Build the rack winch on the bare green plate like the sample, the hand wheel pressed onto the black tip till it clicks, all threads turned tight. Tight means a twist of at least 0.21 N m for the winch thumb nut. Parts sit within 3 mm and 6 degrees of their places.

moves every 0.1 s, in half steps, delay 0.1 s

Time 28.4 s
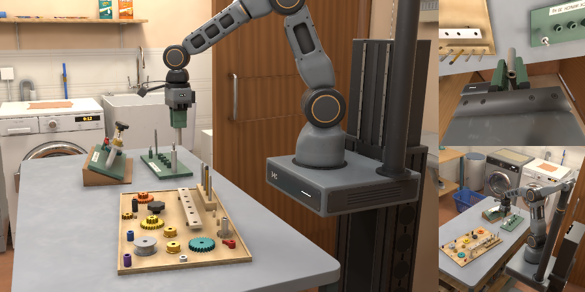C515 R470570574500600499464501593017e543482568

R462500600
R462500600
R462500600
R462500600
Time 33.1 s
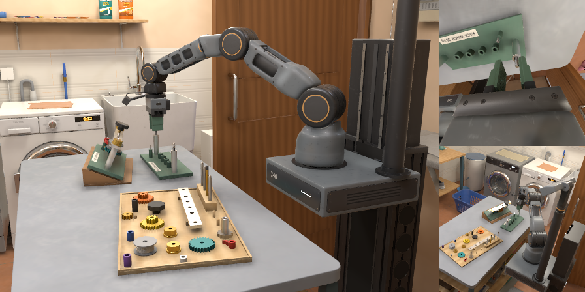C515 R448581631500600500471500596025e518508595

R537476388499522498500
R535496397499524498500
R536502398499524498500
R538502397500524500500
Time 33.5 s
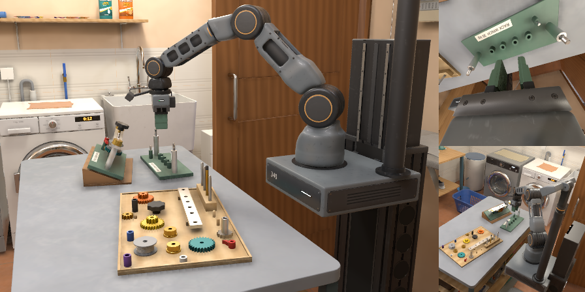C515 R456580607500600500488500599025e526494583

R536504398498524501500
R536504398497524500500
R537504395499524498500
R537504395499522498500
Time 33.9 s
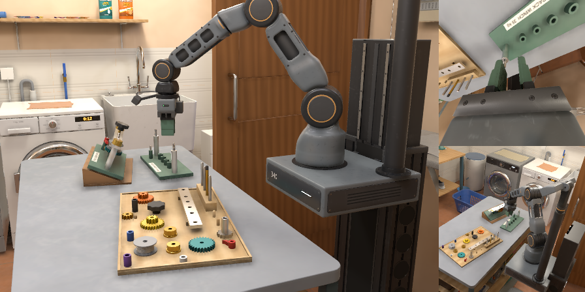C515 R463581587500600500505500600025e534487573

R535504397500522500500
R534504398500524500500
R535504397499524498500
R535504397497524500500
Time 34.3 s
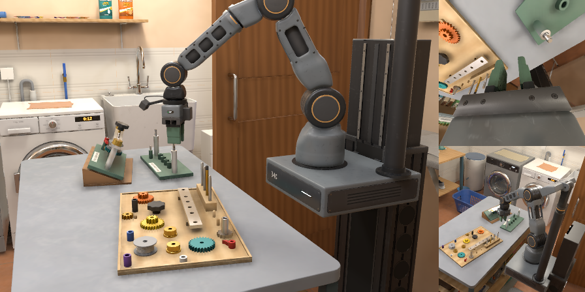C515 R472582562500600500525500597025e540483564

R536504398498524501500
R535504397500524500500
R536504394499524498500
R537504395497522500500
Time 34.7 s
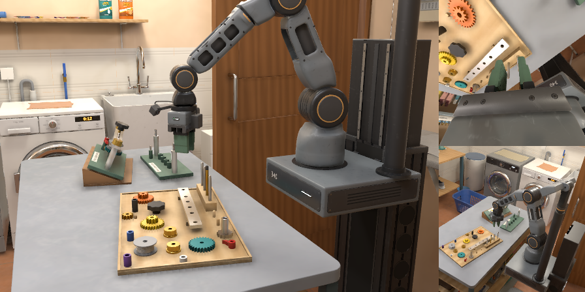C515 R480582542500600500540500592025e545482557

R535504397498522501500
R534504395500524500500
R534504395499524498500
R535504397497524500500
